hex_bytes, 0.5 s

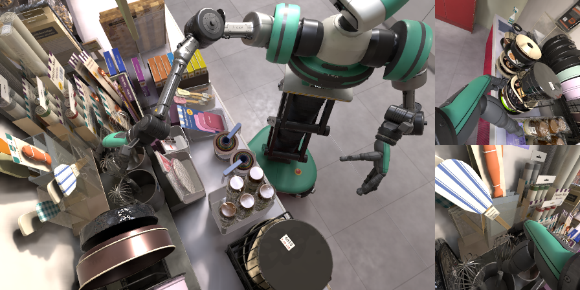R -323 778 301, -30 86 -42, -89 -10 44, 53, tips 15 11 124, 21 79 126, 4 78 126, -13 74 122, -27 75 110. L 423 811 279, -84 47 -27, -46 -35 82, 96, tips 15 12 123, 21 -106 124, 4 -106 125, -13 -107 122, -28 -104 102. Camera 2006, 0 90 43, 100 0 0

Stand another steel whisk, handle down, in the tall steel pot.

72B80994D8137F780C9A4800800800800800800800800800800800800800800800800800800800800800000800800800800800800800800800800800800800800800
